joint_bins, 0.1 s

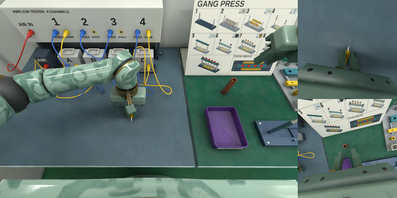R joints 129 75 -115 125 -124 89 -156, 466 -340 211, 35 0 -94, 0 -100 0, 26. L joints 69 24 -81 105 -146 117 38, 382 66 18, -20 -1 -98, 2 100 -1, 12. Torso joints 289. Base. Head 0 59. Camera 154 0 508, 51 0 -86, 0 -100 0

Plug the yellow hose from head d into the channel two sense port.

128 128 128 128 128 128 128 60 130 128 126 133 129 131 128 0 128 128 128 128 128 128
